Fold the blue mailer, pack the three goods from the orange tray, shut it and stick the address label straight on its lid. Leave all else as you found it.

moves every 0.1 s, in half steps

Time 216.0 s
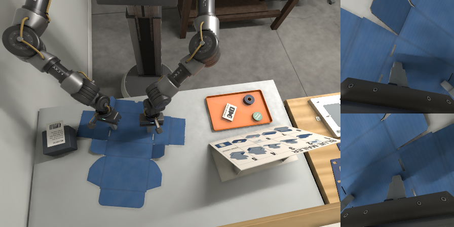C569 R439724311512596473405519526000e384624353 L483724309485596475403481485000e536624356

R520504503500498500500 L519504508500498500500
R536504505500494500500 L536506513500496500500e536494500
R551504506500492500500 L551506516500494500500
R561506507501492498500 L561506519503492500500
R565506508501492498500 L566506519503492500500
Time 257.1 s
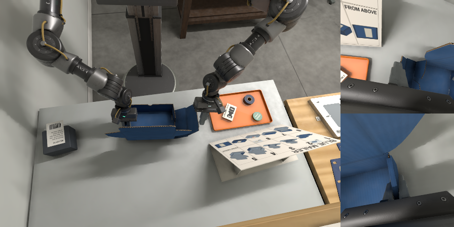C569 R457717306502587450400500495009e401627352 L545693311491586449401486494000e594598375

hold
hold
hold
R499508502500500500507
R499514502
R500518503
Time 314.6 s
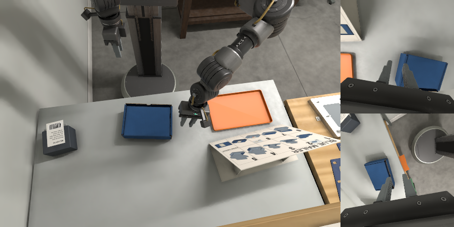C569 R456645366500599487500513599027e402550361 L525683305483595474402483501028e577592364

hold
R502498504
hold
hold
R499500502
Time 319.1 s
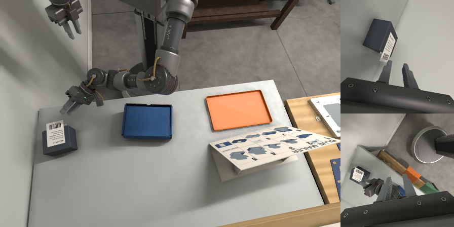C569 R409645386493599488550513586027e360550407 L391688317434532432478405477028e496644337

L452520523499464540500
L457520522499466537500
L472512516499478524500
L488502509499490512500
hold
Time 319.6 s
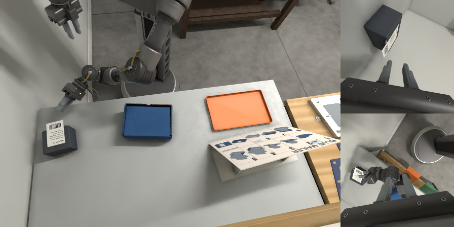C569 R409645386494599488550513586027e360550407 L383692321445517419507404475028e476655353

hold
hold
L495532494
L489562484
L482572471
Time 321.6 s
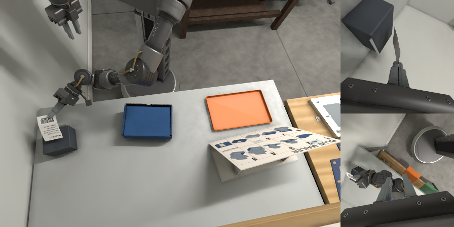C569 R409645386494599488550513586027e360550407 L380684313440519422505404473000e480649346

L566458536514544498500
L578478543517552498500e650450427
L584486548518556499500e651440440
L588500553518556499500e640440457
L591506556518556499500e632440471
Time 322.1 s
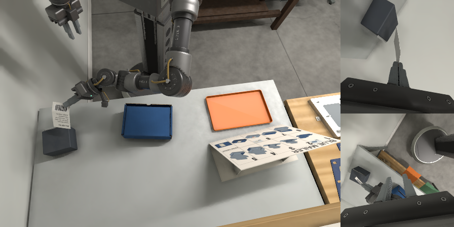C569 R410645386494599488550513586027e360550407 L398678323415528455491408461000e514637330

L593512557518556499500e619442481
L589514552517554498500
L558512533512536497500
L525504514
hold
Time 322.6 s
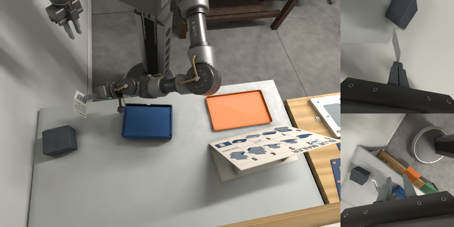C569 R410645386493599488550513586027e360550407 L415681333406532489475413457000e534627328

hold
hold
hold
hold
B504500500
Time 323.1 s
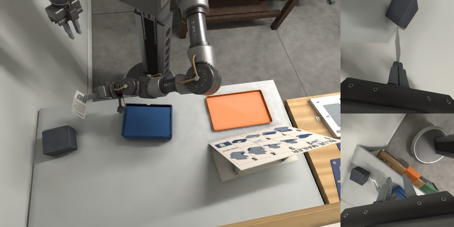C569 R410645386493599488550513586027e360550407 L415681333406532490475413457000e534627328

B507500500
B506500499
B503500504
B501500515
B500500530
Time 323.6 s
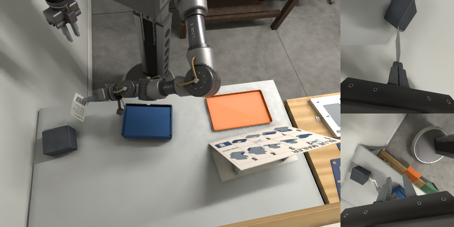C569 R409645382494599488548513586027e360550403 L415681330406533488475414456000e535627327

R506498502 L506498502 B499500543
L506500499 B499500555
L504500498 B500500564
R501500498 B501500570
B500500574
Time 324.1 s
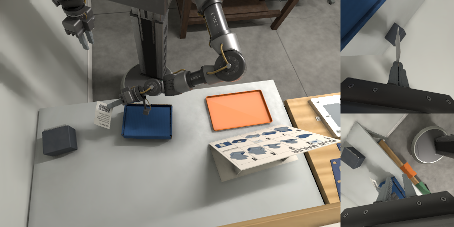C569 R427645372496599487529513595027e375550382 L445681323411533469485414452000e562627345

R502500501 L502500501 B500500573
B500500568
B500500561
B500500553
B500500542
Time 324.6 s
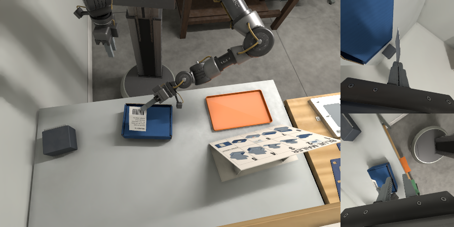C569 R451645366499599487505513599027e397550362 L480681322421532448498413450000e588627371

L496498499 B500500527
R496498502 B500500512
L493498499
hold
hold
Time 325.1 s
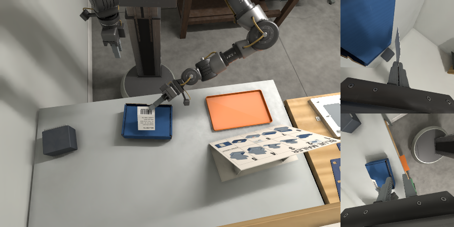C569 R455645365500599487500513599027e402550359 L486681322424532444500413450000e592627377

R500500500
hold
hold
L500500500
hold
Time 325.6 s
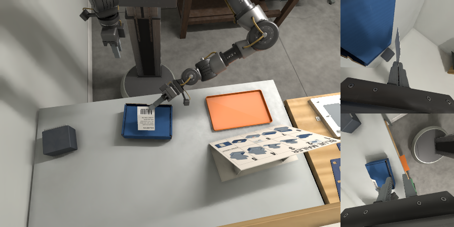C569 R455645365500599487500513599027e401550359 L486681322424532444500413450000e591627377

hold
hold
R515522461 L499516502
R530546422 L496528505
R539560398 L496526502
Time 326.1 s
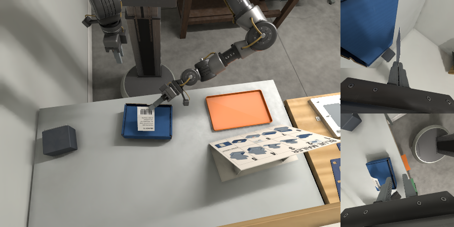C569 R458649358500599487500513599027e403555356 L485683323424532444500413450000e591629377

R539560394 L498512499
R539560394e539552479
R539558398
R539556398
R539558398
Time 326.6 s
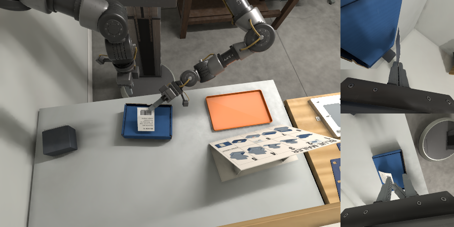C569 R468664333500599488500512599027e413569351 L485685323424532444500413450000e590630378

R538558395
R538560395497500500500
R540558397
R538554405
R525534438
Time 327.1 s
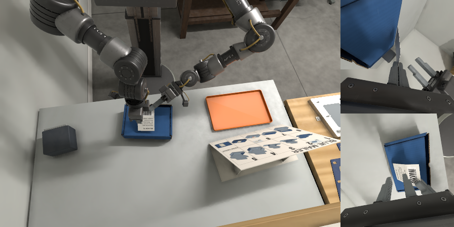C569 R477678307500599488500512599027e432586351 L485685323424533444500414450000e590630378

R511514473
hold
hold
hold
hold
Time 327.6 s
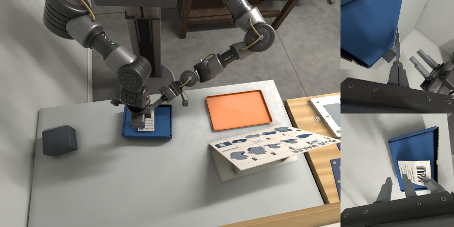C569 R478680304500599487500513599027e435589352 L485685323424532444500413450000e590630378

R503500500
R502500497 L501500498
hold
L500500500
R500500500
hold
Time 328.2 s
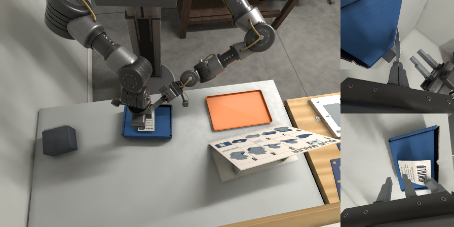C569 R479680304500599487500513599027e436589352 L485685323424532444500413450000e590630378

hold
L506520505
R502504501500500500493 L511542509
R508528503 L510554513
R514556505500498500485 L504554518
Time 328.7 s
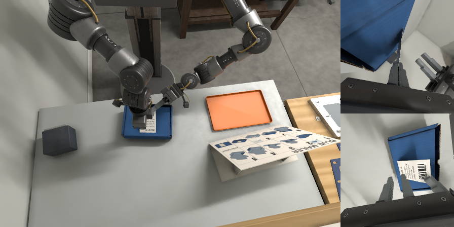C569 R480684304500599487500513599014e437591352 L487693324424532444500414450000e590634380

R518572506e521568506 L501554521e487536510
R516574505e521572509 L500552520e488530509
R512574507 L500532513
R505570506 L499512507
R504560505
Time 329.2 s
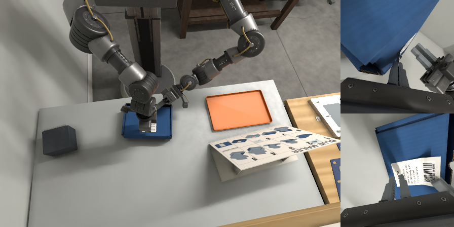C569 R483702306500599487499513599012e442607355 L487701328424532444500413450000e588641381

R500546503
R499526502e504528508
L500500500500500500514
L500502500500500500511
hold
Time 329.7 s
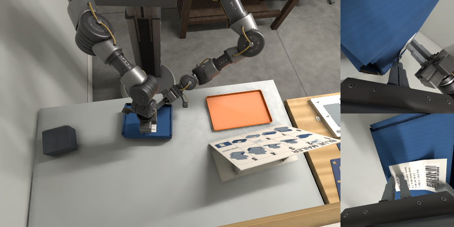C569 R483705306500599487499513599012e444613357 L487701328424532444500413450007e588641381

hold
L504498501
L529486518
L560472537
L580460544
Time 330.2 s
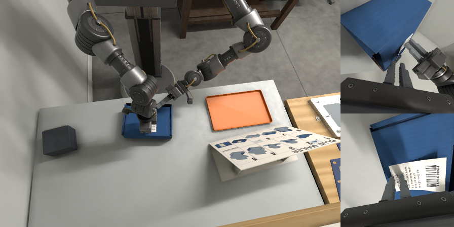C569 R483705306500599487499513599012e444613357 L495698333424533444500413450011e594638385

L583456539e572448548
L583456534
L576458529
L549472518
L521490506
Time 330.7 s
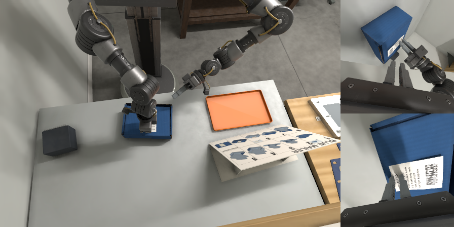C569 R483705306500599486499514599012e444613357 L512688341424532444500413450011e609627398

hold
R499508502500500500500
hold
hold
hold
R500498510
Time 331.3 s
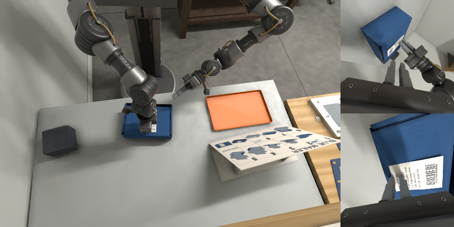C569 R483705306500599486499514599012e444612356 L512688340424532444500413450011e610626398

R500488520
R500488533
R499492537
R499510530
R500520513
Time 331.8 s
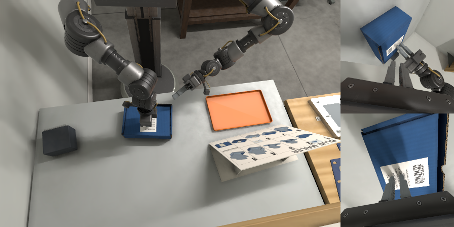C569 R483704313500599486499514599012e437609353 L512688340424532444500413450011e610626398

R499518502 L500500500
R500508503
R499498512
R500488526
R500488543
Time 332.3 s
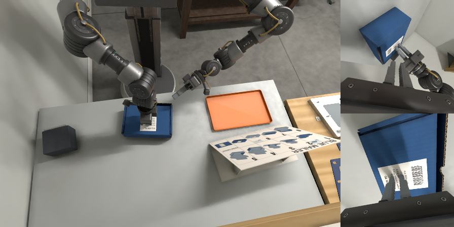C569 R483705315500599486499514599012e435609352 L512689340424532444500413450011e610626398

R500494556
R498510544
R500520520
R500518503
hold
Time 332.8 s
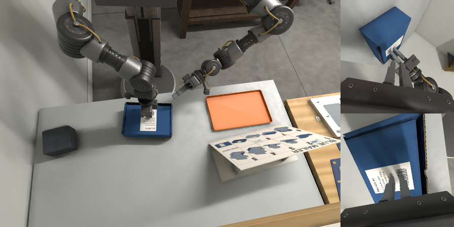C569 R483706323500599486499514599012e432610351 L512688340424532444500413450011e610626398

hold
R489466501 L510478503500500500533
R475424506500500500525 L519452508500500500540
R449400514496500499500e427420476 L526436512500500500540
R425408525493500499540 L522438514500500500540
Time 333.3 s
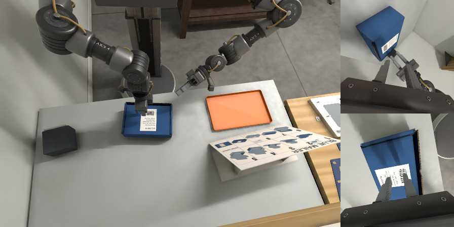C569 R476692325500599484499516599037e424601348 L516679342424532444500413450045e614621402

R410418531493500499528 L511460511500502500539
R407424529494500501533e405420495
R406424526497500500500e409416503 L500498497
R412430525497500500500e414424509
R443452521e443456509
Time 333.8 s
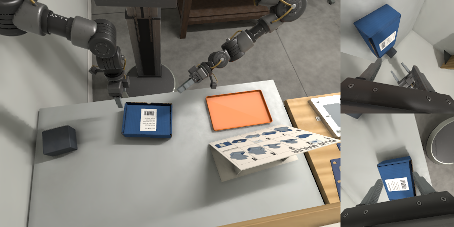C569 R454674332501598479499521598077e401582347 L517676342423532444500413450077e616617405

R473480512499500502500
hold
hold
hold
hold
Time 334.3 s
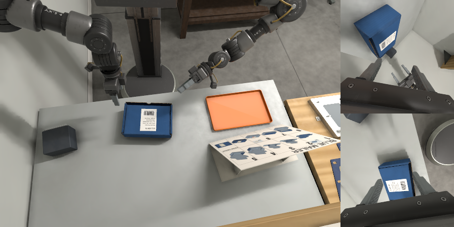C569 R453673332500598479499521598077e398580348 L517676343423532444500413450077e616618405

hold
R496498502 L496498502
hold
R497500500 L499500502
hold
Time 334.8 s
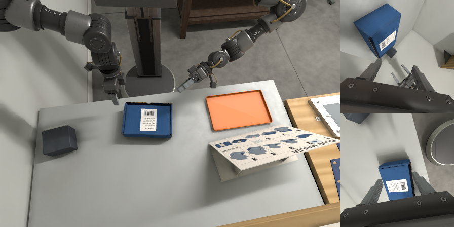C569 R452673332500598479499521598077e397580348 L516676343423532444500413450077e616618405

hold
hold
hold
hold
hold
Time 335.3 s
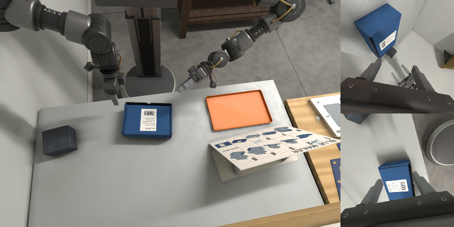C569 R452673333500598479499521598077e397580348 L516676343423532444500413450077e616618405

hold
hold
hold
hold
hold
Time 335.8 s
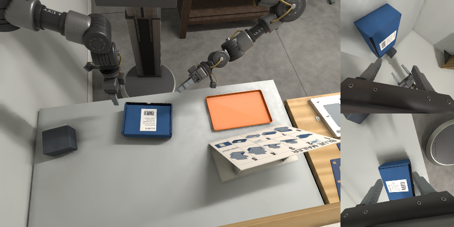C569 R452673333500598479499521598077e397580348 L516676343423532444500413450077e616618405

done
